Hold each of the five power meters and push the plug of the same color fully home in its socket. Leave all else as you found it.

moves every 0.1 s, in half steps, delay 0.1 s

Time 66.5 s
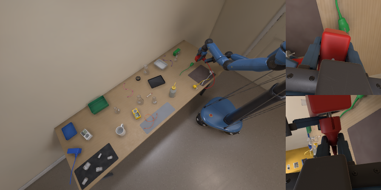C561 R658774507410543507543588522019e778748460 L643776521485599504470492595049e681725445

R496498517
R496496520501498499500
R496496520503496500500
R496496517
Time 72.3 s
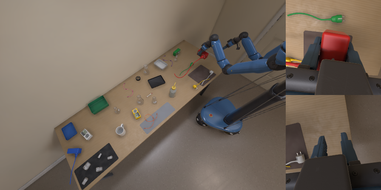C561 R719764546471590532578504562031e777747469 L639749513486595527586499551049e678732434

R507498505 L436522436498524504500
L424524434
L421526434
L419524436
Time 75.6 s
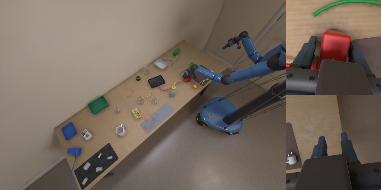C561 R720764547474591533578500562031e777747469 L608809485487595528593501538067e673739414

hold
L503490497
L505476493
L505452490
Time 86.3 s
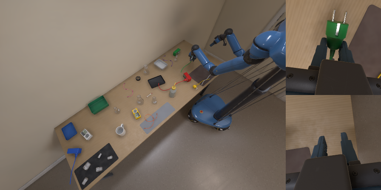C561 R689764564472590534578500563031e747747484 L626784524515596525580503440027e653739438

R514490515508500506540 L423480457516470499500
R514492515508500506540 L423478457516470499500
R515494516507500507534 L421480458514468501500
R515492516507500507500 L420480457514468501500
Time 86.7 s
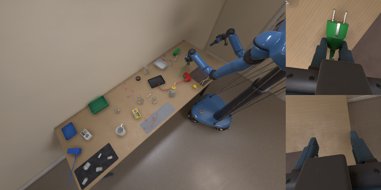C561 R693762567468586540578500563081e749747482 L609780515508592539592508461027e651742429

R514492515508500506500 L421480456514468501500
R512492513508500506500 L421480456515468502500
R515492513508500506500 L421480456515470502500
R515492513508500506500 L423480457516470499500
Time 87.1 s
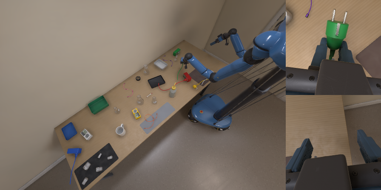C561 R696760570464582544577500563094e751748481 L591775505497587549598511486027e649743423

R512492513508500506500 L427482459514472501500
R511492512507500505500 L435482465511474500500
R509494510504502504500 L450486472508480500500
R507496507504502504500 L464490481507486502500
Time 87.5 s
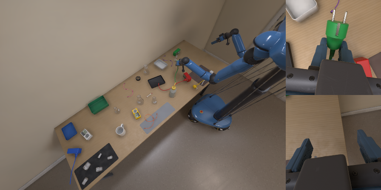C561 R698759573460578549577500563094e752748479 L576771497487582556599511507027e647743420

L482494489504492502500
hold
hold
hold
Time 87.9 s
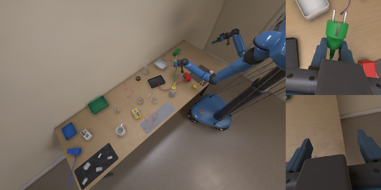C561 R699758574460577550578500563094e752748478 L572771495483580558599511512027e647743419

hold
B499500500
B495497500
B488492501
B480486503
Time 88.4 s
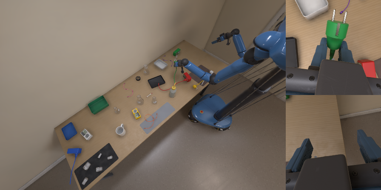C561 R700759573460577550578500563094e755748478 L574771494484580557599511512027e650743418

B473480504
R510496499 L509492498 B466475504
B461472504
B458471505
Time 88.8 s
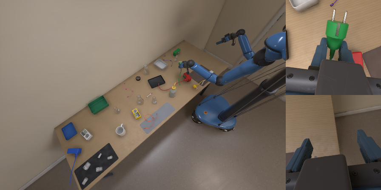C561 R716758568459577550577500564094e771748474 L591771488483580557598511513027e667743413

B457470506
R499500499 B457469506
B459470505
B462473505
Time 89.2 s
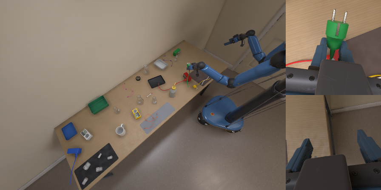C561 R736758562458576549576500565094e792748468 L612771479482580557598511515027e689743406

B466476504
B472480503
B479485503
B487491502
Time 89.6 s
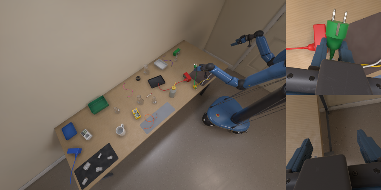C561 R751758558457576548575500566094e807748465 L627770474481580557598512516027e704743401

hold
B500498502
B501495505
B500491508
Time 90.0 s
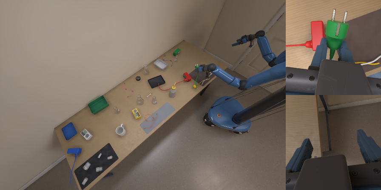C561 R750758558457577548575500567094e809748465 L628771473481580557598511517027e707743401

L506496500500500500500 B499488512
B499485515
B499481518
B499478522
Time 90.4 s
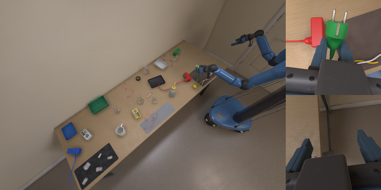C561 R749758560455576546572500570094e811748471 L631770470478580556597511521027e712743401

B500475525
B500472528
B500469531
B500466534
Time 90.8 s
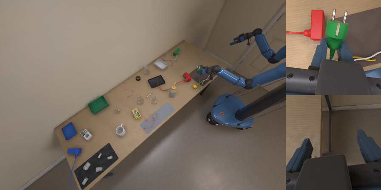C561 R745758565451577542565500576094e815748481 L634771465474580554595511530027e722743403

B500463537
B499460540
B500458542
B500456544
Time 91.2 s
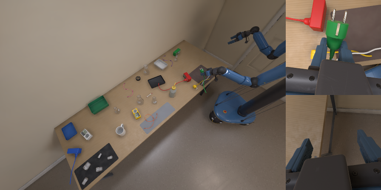C561 R739758570447576536556500583094e818748495 L642771458467580550591511541027e735743407

B500453547
B500450550
B501448551
B501447553
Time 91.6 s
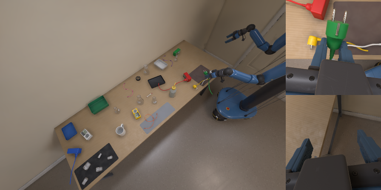C561 R731758577442576528543500590094e820748515 L651771450460580545583511554027e751743415

B501445555
B500443557
B500442559
B501441560
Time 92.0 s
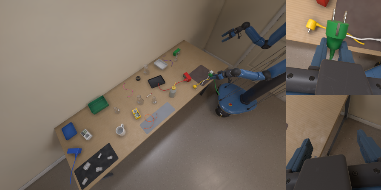C561 R720758582438577517526500597094e819748536 L664771444453580537573511568027e768743426

B501439561
B501438562
B501437562
B502436563
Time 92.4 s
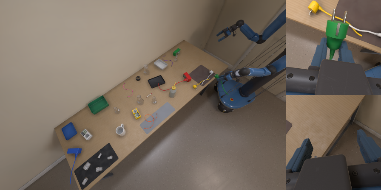C561 R707758586436576505507500600094e813748560 L678771439447580528558511580027e784743442

B501436564
B501436564
B501436564
B502436564
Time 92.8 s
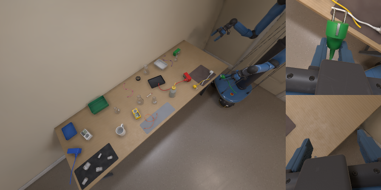C561 R693758587436576492488500599094e802748582 L694771438442580517542511590027e797743461

B501437564
L497500500 B501437563
B501437563
B501438562
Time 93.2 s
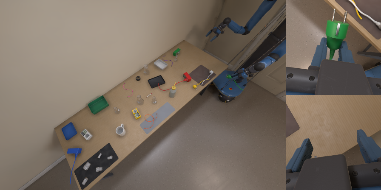C561 R680758585439576480469500595094e787748602 L709771439440580505523511597027e806743483

B501439561
B501440560
B501441559
B501443557
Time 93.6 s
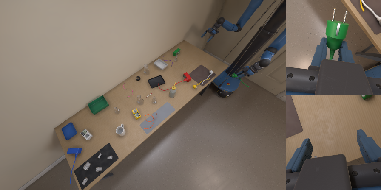C561 R667758582444576469451500587094e770748618 L723771443440580494505511599027e811743504

B501445555
B500446554
B500448552
B500450550
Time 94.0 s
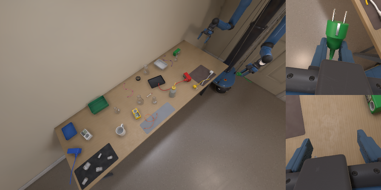C561 R657758576450577460438500578094e752748629 L735771449442580484488511599027e811743523

B500453547
B500455545
B500457543
B500460540
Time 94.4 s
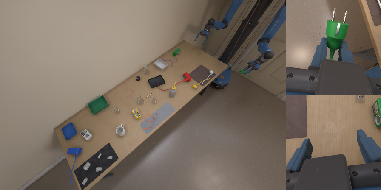C561 R649758570456577453427500569094e736748636 L744771456445580476474511596027e809743540

B500463537
B500466534
B499468532
B499471529
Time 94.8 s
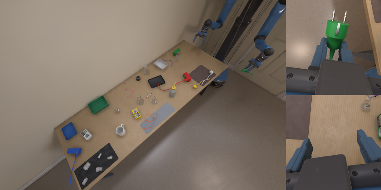C561 R644758565461577449420500560094e723748640 L751771461448580470464511593027e806743552

B500475525
B500478522
B499481519
B499484516
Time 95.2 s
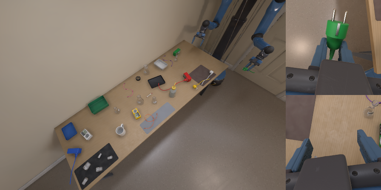C561 R640758562465577446416500555094e715748642 L754771466450580467458511590027e804743560

B500488513
B500491509
B500494505
hold
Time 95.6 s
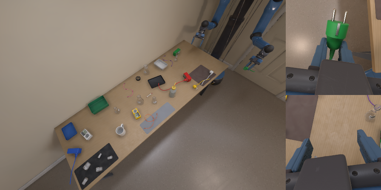C561 R639758560466577445415500552094e711748642 L756771467451580465455511589027e802743563

hold
hold
hold
hold
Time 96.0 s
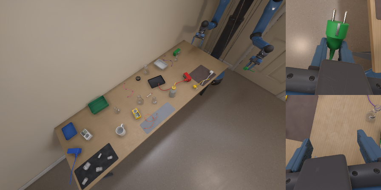C561 R639758560466577445415500552094e711748642 L756771467451580465455511589027e802743563

hold
R484512515503502497500
R469526531507506493500
R453540546513508491500
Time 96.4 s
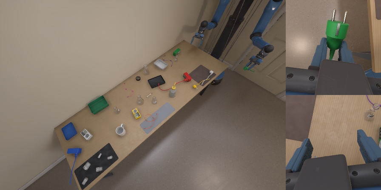C561 R636761563467579448416501554094e710748642 L756771467451580465455511589027e802743563

R442550556515508489500
R436552561516510488500
R438552562516510488500
R438552562516510488500
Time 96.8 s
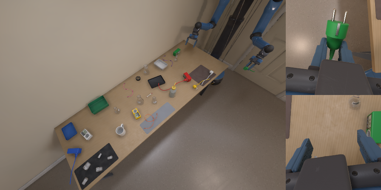C561 R623773576472587459420502559094e704747640 L756771467451580465455511589027e802743563

R441552563517512489500
R439550561517512489500
R441548560516510488500
R444546557515510489500
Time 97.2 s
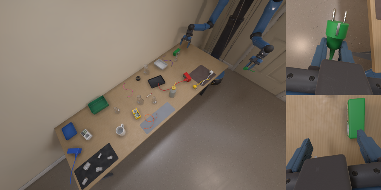C561 R609784590478593472425502566094e694745638 L756771467451580465455511589027e802743563

R451540550513508491500
R463530539510506493500
R473520527507504496500
R487510515504504499500
